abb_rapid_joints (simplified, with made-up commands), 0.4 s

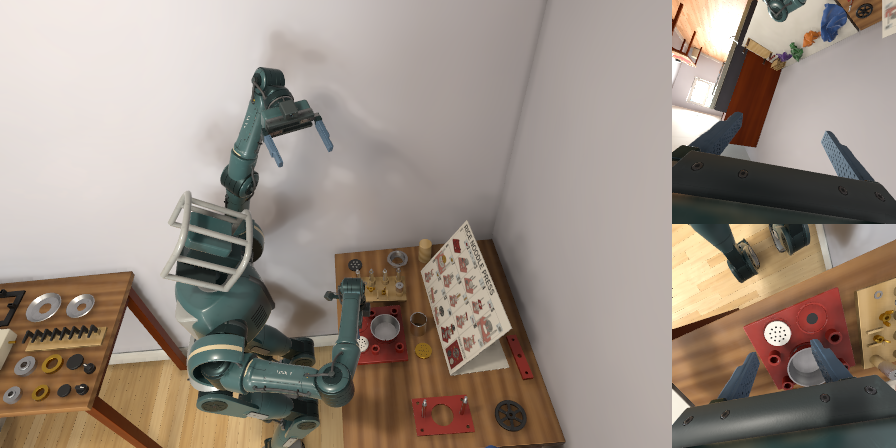R joints 96 20 -97 102 -86 85 -88, 414 -27 911, 0 0 -100, 19 98 0, 72. L joints 165 -12 128 24 113 106 155, 346 17 1596, 33 -86 -39, 91 40 -10, 110. Torso joints 342. Base. Camera 427 -776 2212, -3 68 -73, 99 -7 -10
T_ROB_R: MoveAbsJ [96.0,20.3,-96.6,101.7,-85.5,84.5,-88.2], v10, fine, tool0;
T_ROB_R: g_MoveTo 72.1;
T_ROB_L: MoveAbsJ [165.2,-12.4,128.2,24.3,112.8,105.9,154.9], v10, fine, tool0;
T_ROB_L: g_MoveTo 110.0;
Set_torso [341.8];
Set_base [0.0,0.0,0.0];

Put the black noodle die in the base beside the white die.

T_ROB_R: MoveAbsJ [96.0,20.3,-96.6,101.6,-85.5,84.5,-88.3], v200, fine, tool0;
T_ROB_L: MoveAbsJ [165.1,-12.4,128.2,24.2,112.8,105.9,154.9], v200, fine, tool0;
Set_base [4.2,-0.9,10.4];
